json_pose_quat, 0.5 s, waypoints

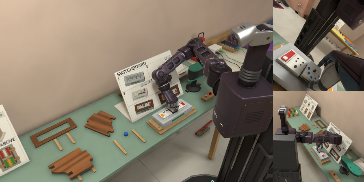R 222 -307 866, -3 -1 -100, -50 87 1, 27, tips 13 10 105, 12 63 105, 5 38 53, -9 35 47, -18 35 43. Base. Camera 536 626 1713, -10 -79 -60, -99 14 -2
{"arm": {"position": [0.222, -0.307, 0.866], "rotation": [0.018, 0.260, -0.966, 0.000], "gripper": 0.027, "thumb": [0.013, 0.010, 0.105], "index": [0.012, 0.063, 0.105], "middle": [0.005, 0.038, 0.053], "ring": [-0.009, 0.035, 0.047], "little": [-0.018, 0.035, 0.043]}, "base": [0.000, 0.000, 0.000]}

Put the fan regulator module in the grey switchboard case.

{"arm": {"position": [0.221, -0.307, 0.854], "gripper": 0.013, "thumb": [0.013, 0.013, 0.105], "index": [0.012, 0.060, 0.105]}}
